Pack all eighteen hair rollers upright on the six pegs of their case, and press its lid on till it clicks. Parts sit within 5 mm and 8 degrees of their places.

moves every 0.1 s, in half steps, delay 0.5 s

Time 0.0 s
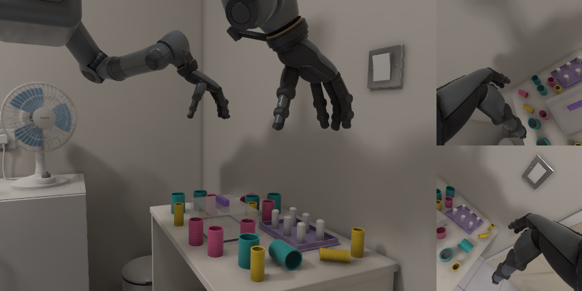C506 R537505394500600500587500550096t517487622i529606624m506607625r482607621e474395335 L493503503500600499413500451096t517513622i529394624m506393625r482393621e396464543

hold
R500502500 L500502500
R500510500e500510500 L500510500e500510500
R500522500e500522500 L500522500e500522500
R501532502e500532500 L500532500e500534500
R500542500e500542500 L500540500e500540500
R501548502e500552497 L498548501e497544500
R500550500e500552497 L498550501e497544500
R499548498e500548497 L500546500e499544498
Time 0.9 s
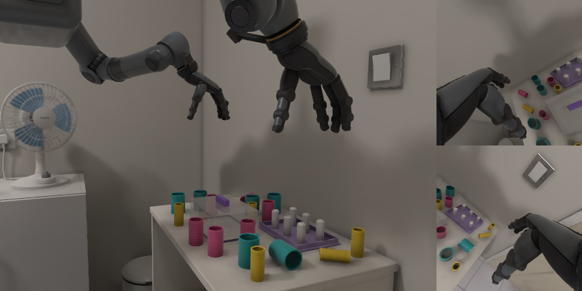C506 R537508394500600500587500550096t517487622i529606623m506607625r482607621e474397335 L493506503500600499413500451096t517513622i529394624m506393625r482393621e396467542

R500542500e501544502 L500542500e500542500
R500540500e500542500 L500540500e500542500
R501540502e500544500 L500542500e500542500
R500544500e500544500 L500542500e500542500
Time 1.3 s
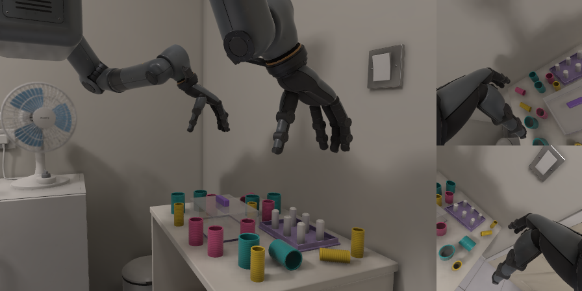C506 R537518394500600500587500550096t517487622i529606623m506607625r482607621e474407335 L493516504500600499413500451096t517513622i529394624m506393625r482393621e396476542

R500544500e501542502 L500542500e500542500
R500540500e501538502 L500538500e500540500
R501538502e500540500 L500540500e500540500
R498540501e500540500 L500540500e500540500
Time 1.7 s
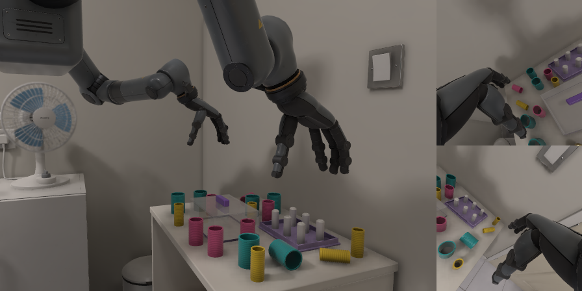C506 R537528394500600500587500550096t517487622i529606623m506607625r482607621e474417335 L493526504500600499413500451096t517513622i529394624m506393625r482393621e396486542

R498538501e500538500 L500538500e500540500
R500538500e499540498 L500538500e500538500
R500538500e500538500 L500538500e500538500
R499540498e500538500 L500538500e500538500
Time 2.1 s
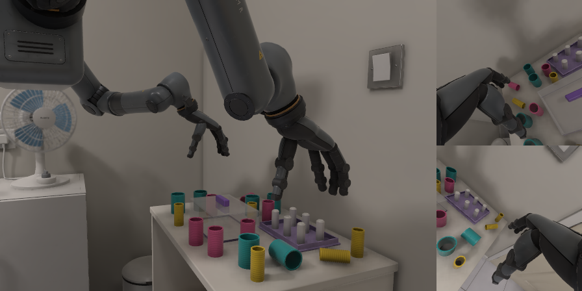C506 R538537394500600500587500550096t517487622i529606623m506607625r482607621e474426335 L493535504500600499413500451096t517513622i529394624m506393625r482393621e396495542

R500538500e501538502 L500538500e500538500
R500536500e500536500 L500536500e500538500
R501534502e499538498 L500536500e501538502
R500534500e497538500 L498534501e501538502
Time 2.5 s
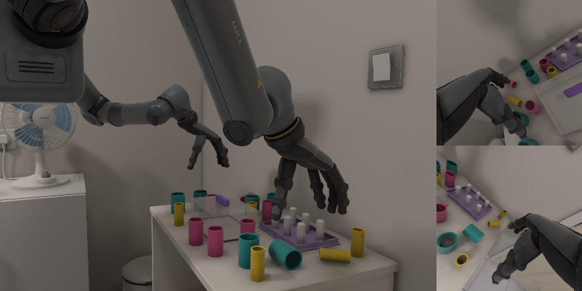C506 R537546394500600500587500550096t517487622i529606623m506607625r482607621e474435335 L493543504500600499413500451096t517513622i529394624m506393625r482393621e396503542

R500528500e498528504 L498528501e502538503
R500518500e501516504 L500518500e501526502
hold
hold
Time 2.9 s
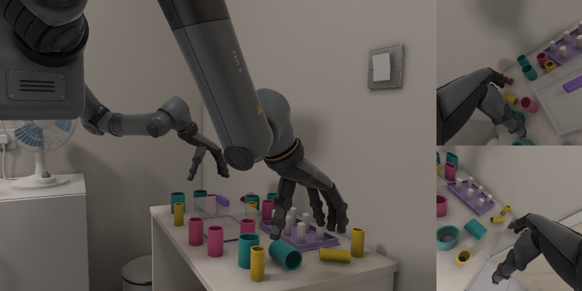C506 R537554394500600500587500550096t517487622i529606623m506607625r482607621e474443335 L494552503500600499413500451096t517513622i529394624m506393625r482393621e396512542

hold
hold
hold
hold
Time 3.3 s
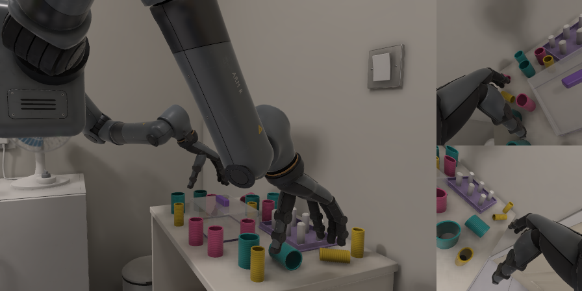C506 R538558394500600500587500550096t517487622i529606623m506607625r482607621e474447336 L494556504500600499413500451096t517513622i529394624m506393625r482393621e396517543

Rm500493500r500499500
Rm500467495r502480501
Rm500445474r504449488
Ri500499500m500450458r505438458
Rm500473462r503459449
Rm500492479r500486462
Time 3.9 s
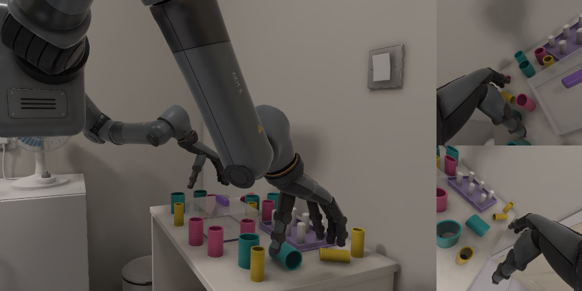C506 R538558394500600500587500550096t517487622i529606623m506607625r482607621e474447335 L493556504500600499413500451096t517513622i529394624m506393625r482393621e396517543

Rm500497492
Rm500499495r500500495
Rt500503501i499492502
R498492501t500508502i499487502
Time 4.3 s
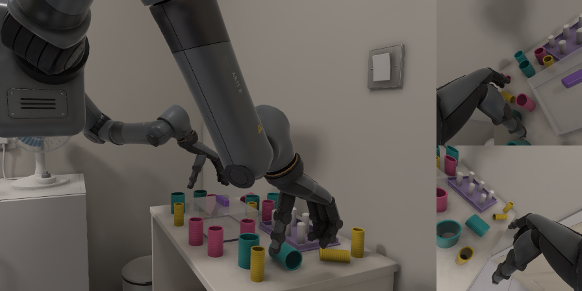C506 R537558394500600500587500550073t517487622i529605624m506548591r487545594e474447335 L493556504500600499413500451096t517513622i529394624m506393625r482393621e396517543

R497482502499504498500t500512502i499485501
R490476507495514496500t500511501i499489500r500500499
R480476510490522497500t500511500i499490500
R469480515489526496500t500509500i499489500
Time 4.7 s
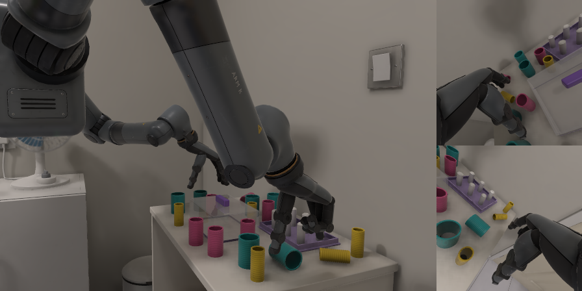C506 R537558394500600500587500550070t517487622i529605624m506543576r487540568e474447335 L493556504500600499413500451096t517513622i529394624m506393625r482393621e396517542

R463488517488528494500t500510500i499491500
R460494520488530494500t500510500i500496500
R458498521488530494500t500498500i500498500e523490538
R460504520488530494500t500506499i499489498m500500498r500500499e527508527
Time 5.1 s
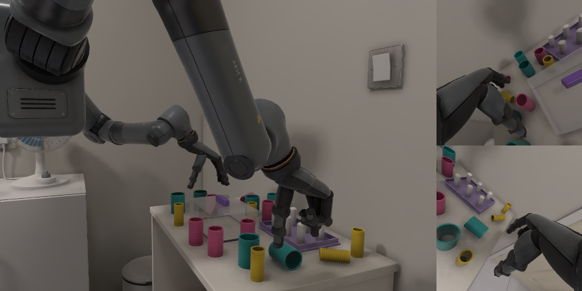C506 R536554395501600498590500543049t517500624i527587625m506543575r487540567e475438341 L493556503500600499413500451096t517513622i529394624m506393625r482393621e396517542

R460510517486528495500t500499500i500499500m500500499r500501500e533518531
R468518514486526495500t500503500e538522541
R478524511488524494500t500503500m500500501r500500501e541524549
R489522508492518496500i500502500e533520538
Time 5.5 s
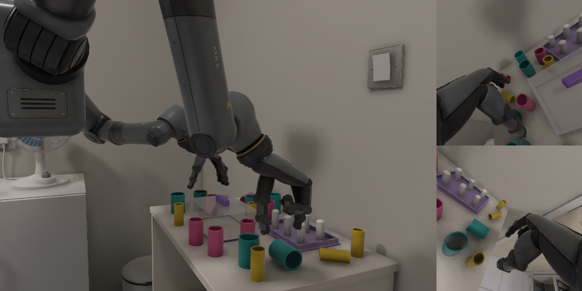C506 R528551399504599488597499523032t517512624i526578625m506543575r487540567e479432351 L493556504500600499413500451096t517513622i529394624m506393625r482393621e396517542

R495514504496512498500e519514523
R500506500e507506510
hold
R500500500
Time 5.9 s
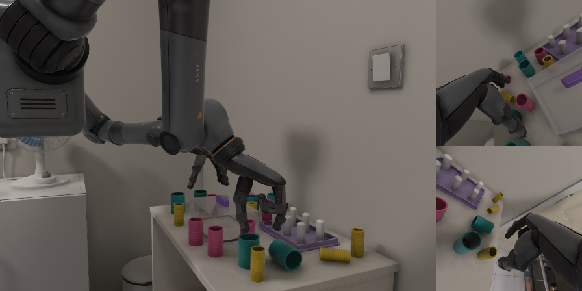C506 R520554401504597478600496502031t517513624i526576625m506543574r487541566e487437359 L493556503500600499413500451096t517513622i529394624m506393625r482393621e396517543

hold
hold
hold
R502498496
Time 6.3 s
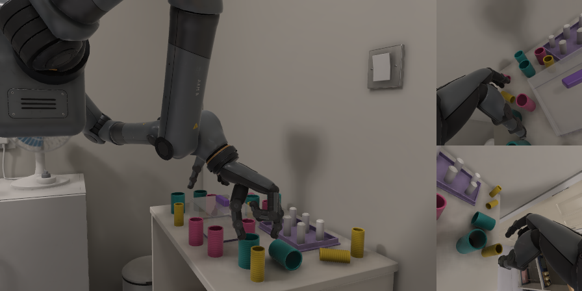C506 R519557402504597474600494495028t517515624i526577625m506543575r487540567e490439362 L493556504500600499413500451096t517513622i529394624m506393625r482393621e396517543

R507494490499500498500
R511490482500502497500e489504471
R514488475500502497500e482508456
R515486469500502497500e476512448
R515486464e470516443
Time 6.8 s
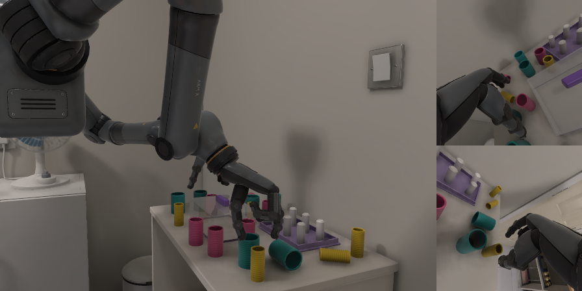C506 R519557402504597474600494495028t517516624i526577625m506543575r487540567e489438362 L493556504500600499413500451096t517513622i529394624m506393625r482393621e396517543

R513488460499502498500e465522436
R512490459500504497500e460530433
R509492458e453538430
R506496461500502497500e450548433
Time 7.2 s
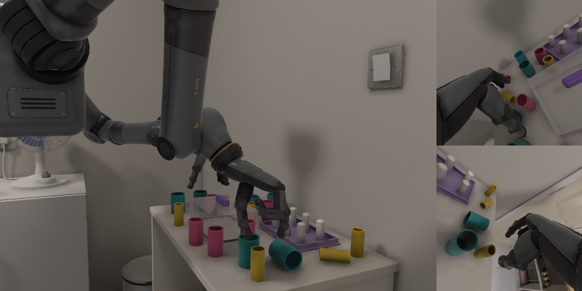C506 R522554397506597475600492494028t517516624i526577625m506543575r487540567e486440353 L493556504500600499413500451096t517513622i529394624m506393625r482393621e396517542

R503498463500504497500e445560436
R502500469498504497500e446572441
R501502474498504497500e447580449
R500504490498502497500e453588460
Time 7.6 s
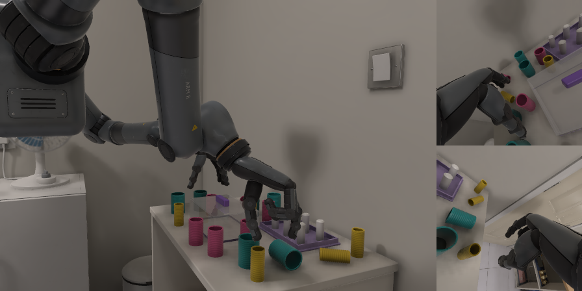C506 R525552388506597475599491492028t517516624i526577625m506543575r487540567e477446338 L493556504500600499413500451096t517513622i529394624m506393625r482393621e396517542

R495510496496504498500e457598475 Le500502500
R493512510e462606486
R489514523e469602498
R488514534500498503500e476602511
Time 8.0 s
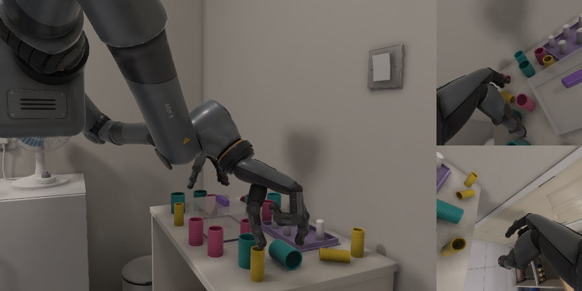C506 R526552381508596474599489489028t517516624i526577625m506543575r487540567e465462325 L493556504500600499413500451096t517513622i529394624m506393625r482393621e396517543

R487514542499496506500e483596520
R486512548501496504500e487588527
R485510551501494504500e493578530
R487506550501494504500e495566531
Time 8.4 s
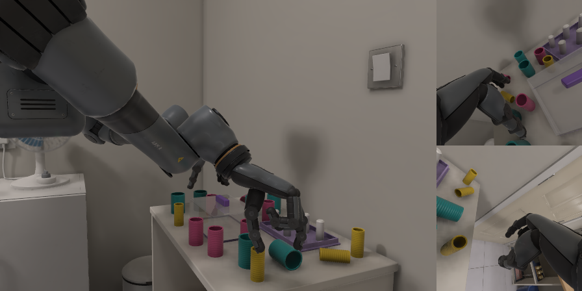C506 R525554383508596473598488487028t517516624i526577625m506543575r487540567e456484322 L493556503500600499413500451096t517513622i529394624m506393625r482393621e396517542

R486504545502494503500e497552530
R489502536502496503500e498540524
R492500526502496503500e499528518
R496500515e500516510
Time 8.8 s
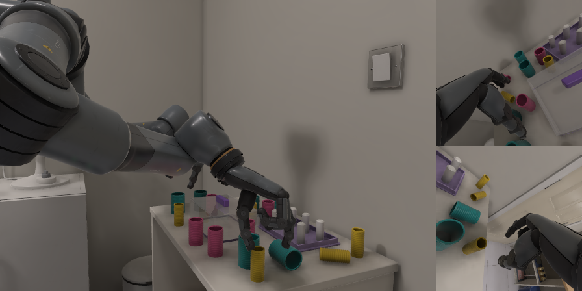C506 R522557393506596473599491491028t517516624i526577625m506543575r487540567e454503327 L493556504500600499413500451096t517513622i529394624m506393625r482393621e396517542

R499500506
hold
hold
R500490500501502502500
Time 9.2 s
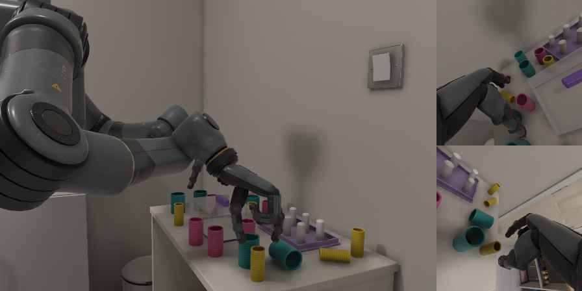C506 R519557401504597474600494494028t517516624i526577625m506543575r487540567e453513333 L493556504500600499413500451096t517513622i529394624m506393625r482393621e396517542

R500482500503504500500
R499478498510512500500
R498484497517522500500
R496500495520526500500
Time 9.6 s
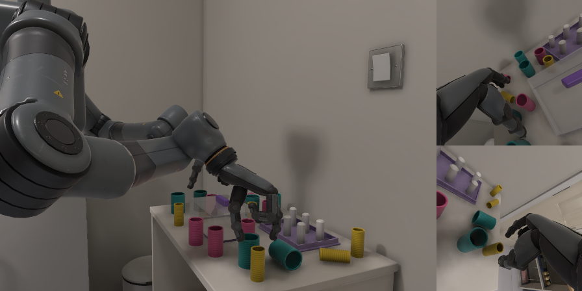C506 R519557402504597475600494495028t517516624i526577625m506543575r487540567e453513333 L493556504500600499413500451096t517513622i529394624m506393625r482393621e396517543

R496520495520528500500
R498530497520528500500
R500526497517524500500
R500518497512518499500
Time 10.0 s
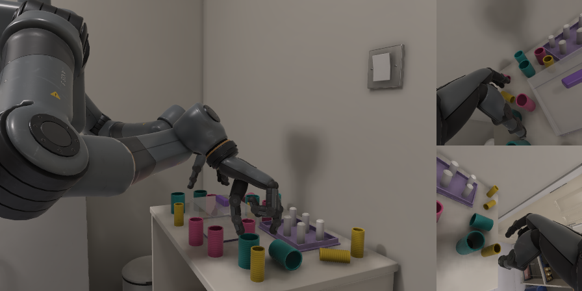C506 R519553402502598482599495485028t517516624i526577625m506543575r487540567e451515334 L493556504500600499413500451096t517513622i529394624m506393625r482393621e396517543

R499512498509512498500
hold
hold
R500500500
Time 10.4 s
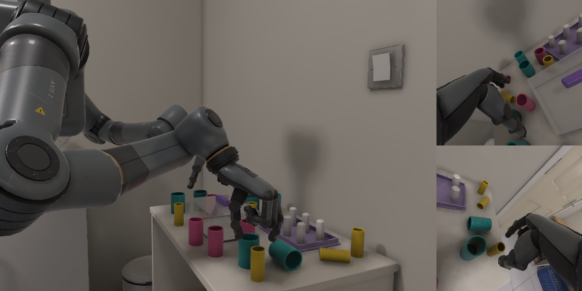C506 R518558402499600496594499465028t517516624i526577625m506543575r487540567e445521336 L493556504500600499413500451096t517513622i529394623m506393625r482393621e396517543

hold
hold
R504512499t500505500i500495500
R507522500e506498501
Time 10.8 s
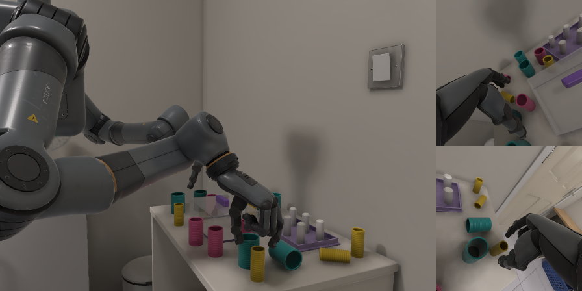C506 R518560401500600500592500460028t517516624i526577625m506543575r487540567e443522337 L493556504500600499413500451096t517513622i529394624m506393625r482393621e396517543

R506522501t500505500i500494500
R503518500t500504500i500494500
R500512500t500504500i500494500
R500508500t500504500i500494500
Rt500505500i500494500
Rt500505500i500494500
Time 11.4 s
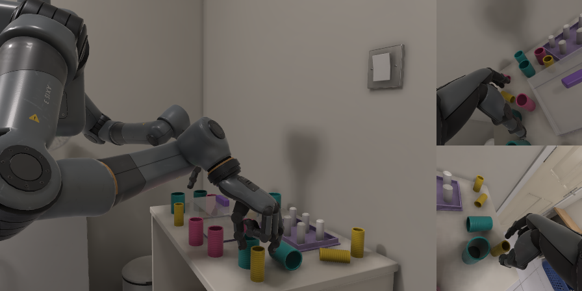C506 R519564401500600500592500460021t517520624i526572625m506543575r487540567e444522337 L493556504500600499413500451096t517513622i529394624m506393625r482393621e396517543

R498496501t500501499i500498499
R498494501t500504499i499495498m500500499r500500499
R500486500t501509498i499491497m500500497r500500497
R500472500500496500500t501511498i499490497
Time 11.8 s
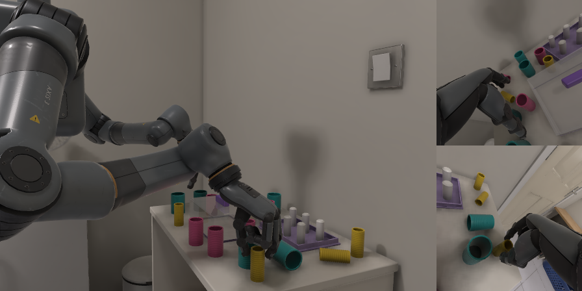C506 R520565401500600500592500460013t517525624i525565625m506543575r487540567e444522337 L493556504500600499413500451096t517513622i529394624m506393625r482393621e396517543

R502454503500486500500m500500497r500500497
R507438510500476500500t502511497i499490497m500500497r500500497
R515434526500470500500m500500497r500500497e533478491
R522436543500466500500m500500497r500500497e550482500
